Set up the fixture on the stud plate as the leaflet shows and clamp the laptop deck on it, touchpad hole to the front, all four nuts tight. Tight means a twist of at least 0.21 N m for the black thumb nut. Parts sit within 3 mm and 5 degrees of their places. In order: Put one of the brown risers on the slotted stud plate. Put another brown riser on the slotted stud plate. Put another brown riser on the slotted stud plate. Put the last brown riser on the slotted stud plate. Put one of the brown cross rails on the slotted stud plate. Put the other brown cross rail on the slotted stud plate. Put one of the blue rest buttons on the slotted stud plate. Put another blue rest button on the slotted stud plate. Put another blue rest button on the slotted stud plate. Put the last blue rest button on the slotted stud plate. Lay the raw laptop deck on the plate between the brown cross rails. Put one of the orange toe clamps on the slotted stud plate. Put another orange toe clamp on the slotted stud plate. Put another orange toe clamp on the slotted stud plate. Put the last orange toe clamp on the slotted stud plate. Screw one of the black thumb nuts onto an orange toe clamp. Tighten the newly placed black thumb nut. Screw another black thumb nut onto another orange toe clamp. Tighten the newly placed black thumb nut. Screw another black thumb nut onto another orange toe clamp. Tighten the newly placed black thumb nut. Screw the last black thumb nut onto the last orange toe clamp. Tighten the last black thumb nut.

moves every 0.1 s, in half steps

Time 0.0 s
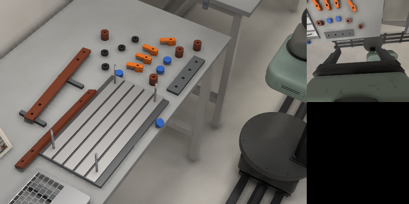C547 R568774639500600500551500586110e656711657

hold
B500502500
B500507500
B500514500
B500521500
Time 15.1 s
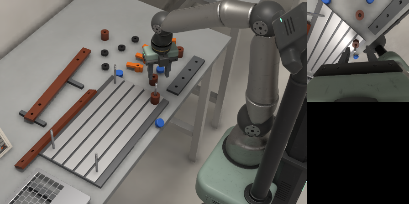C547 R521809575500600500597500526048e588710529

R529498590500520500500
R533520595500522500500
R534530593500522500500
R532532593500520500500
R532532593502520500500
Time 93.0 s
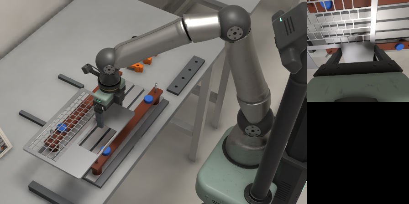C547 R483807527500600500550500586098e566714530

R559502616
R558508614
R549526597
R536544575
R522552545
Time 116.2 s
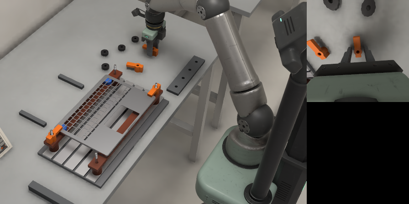C547 R516839639500600500548500588024e558734574

hold
hold
R500498500
R500484500500500500493
R499464498500498500500
R496432493500494500504
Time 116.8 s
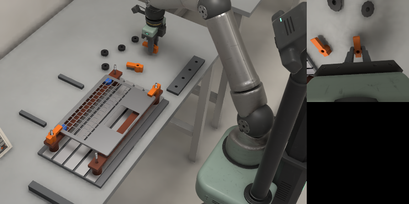C547 R516833639500600500547500588023e559732573

R488406482500484500500
R470404457500460500500
R450418429500436500500
R435444409500420500500
R429466397500408500500
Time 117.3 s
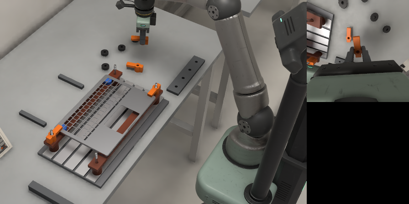C547 R506813624500600500503500600023e563724561

R426474394500404500500
R424474394498404500500
R427478397498408500500
R434484405500416500500
R452498430500438502500
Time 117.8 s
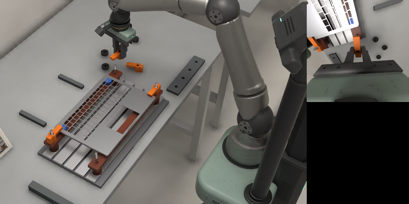C547 R486807596500600500424500565023e561722554

R469512459500460502500
R484514481500482500500
R496506493500496500500
R500500500
hold
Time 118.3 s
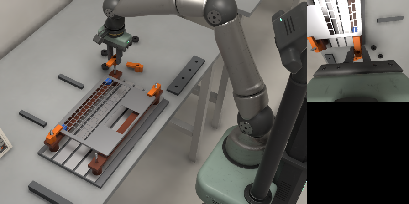C547 R481808590500600500414500550023e560722554

hold
hold
R501504502
R501508502
R501514502
R502522500
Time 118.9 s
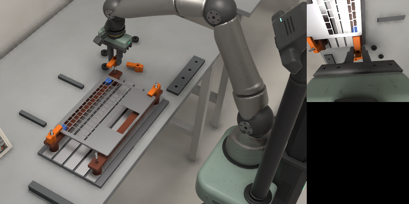C547 R482810590500600500414500551023e559723554

R500538500
R500550502
R500548502
R500536502
R502520500
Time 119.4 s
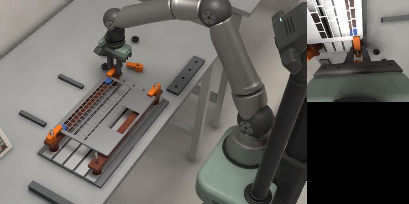C547 R481822590500600500414500551023e556725557

hold
hold
hold
R500500502500500500517
hold
hold
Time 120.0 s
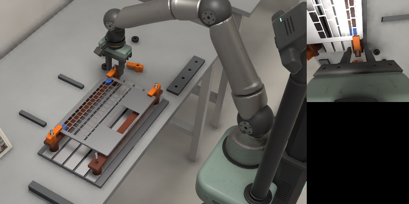C547 R482822591500600500414500551040e556725557

R500500498
R500492498
R500480500
R505460505500508500500
R514440516500524500500
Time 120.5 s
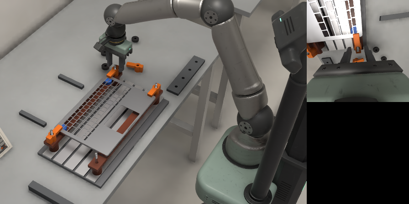C547 R482818591500600500415500553040e558724556

R527452532500548500500
R540498547498572500500
R545536557498586500500
R549550558500590500500
R549552558500590498500
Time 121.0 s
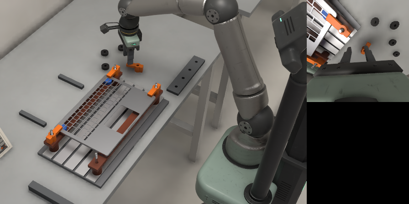C547 R494820605500600500476500597040e561723556

R547556557500588500500
R540556547500572500500
R526546529500546500500
R513532514500524500500
hold
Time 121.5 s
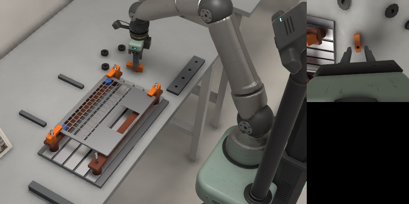C547 R502831614500600499523501597040e558726561

R502502500
hold
hold
R498500500
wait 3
R500512500
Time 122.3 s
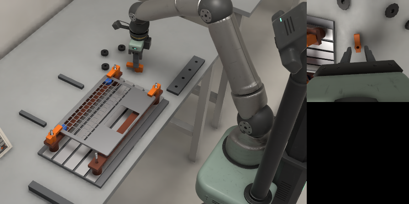C547 R502832614500600500524500597040e558726561

R500526500
R500534500
R500532500
R500520500
R500508500500500500478
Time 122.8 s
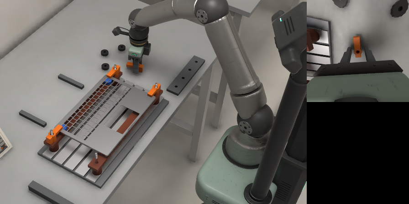C547 R502839614500600500523501597040e555728563

hold
hold
hold
R500496500
R500484500500500500493
R500464498
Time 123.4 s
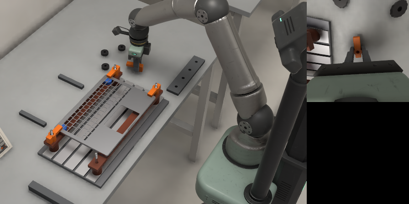C547 R502838614500600500523500597023e556728563

R499432496500502498504
R497404489500504498500
R491392469500512500500
R488396443500524500500
R479428412500538500500
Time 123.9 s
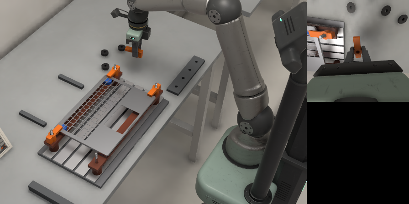C547 R500813607500600500533500594023e563720552

R473466388500548500500
R472486375498554500500
R473492373498556500500
R471496373500556500500
R469496372500554500500
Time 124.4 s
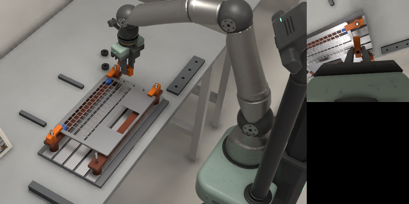C547 R492807574500600501575500566023e568715537

R471496371498554500500
R471496373498556500500
R471496373500556500500
R471494373500556502500
R471494373500556502500
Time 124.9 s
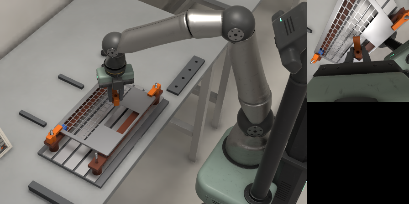C547 R484806538500600501598500519023e567714527

R471496373498556500500
R469496372498556500500
R471496373500556500500
R473500378500554500500
R475504388500548502500
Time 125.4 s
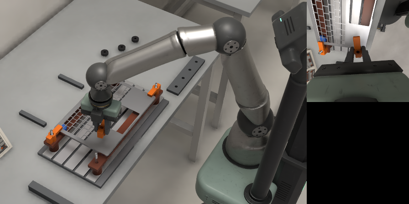C547 R476805503501600500594500467023e559717517

R481512421500534502500
R488520451500522500500
R493516480
hold
R502500500500500502500
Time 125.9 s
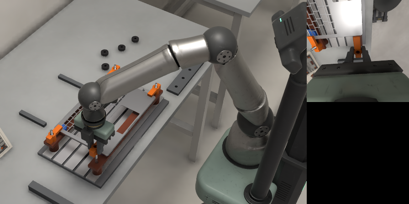C547 R472809490500600500587500450023e555720512

hold
hold
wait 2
R500502502
R500508502
R501514502
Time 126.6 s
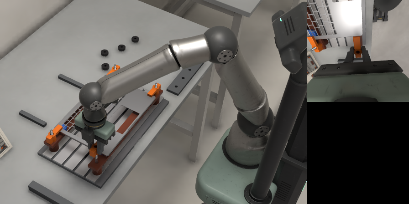C547 R472809490500600500587501450023e555720512

R500522500
R500538500
R500550500
R500548500
R500536500
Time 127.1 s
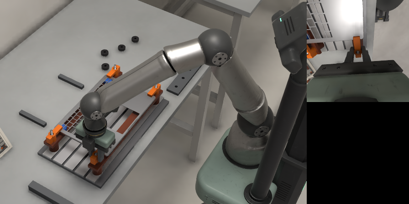C547 R473820490500600500587500450023e551722512

R500520500
hold
hold
R500500500500500500517
hold
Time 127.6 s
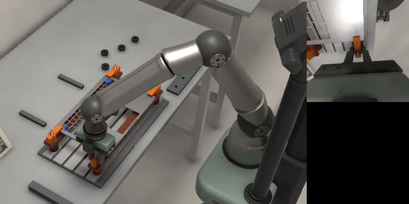C547 R473822490500600500587500450025e550722511

hold
hold
R500498500
R500484500
R500464502
R500436508500498500500
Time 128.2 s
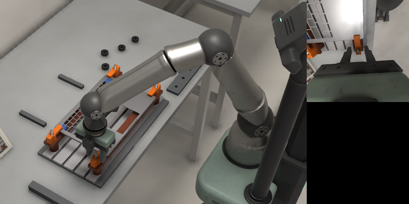C547 R473817491500600500587500450040e552721512

R500414523500492500506
R499420560500478500500
R499442595500466498500
R496474619500458498500
R496500627500454500500
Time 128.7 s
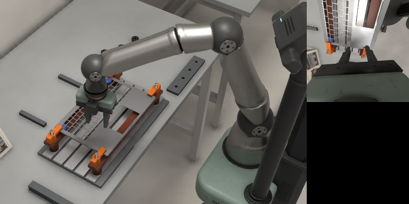C547 R472801514500600500597500477046e559717520

R498512630500454500500
R498510628500454500500
R498510628500454500500
R495510631500452500500
R496510629500452500500
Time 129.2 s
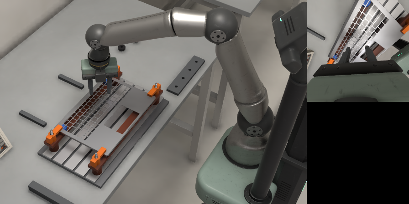C547 R472804550500600499598500521046e557718531

R498510630500454500500
R498512630502454500500
R498512630502452500500
R496510627500452500500
R498510630500454500500
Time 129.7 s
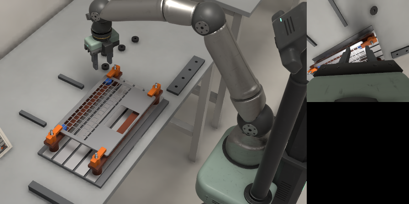C547 R471807586500600499578501562046e551725546

R498516630502454500500
R498526621502456500500
R498548597502464500500
R499570570500474500500
R497580543500484500500
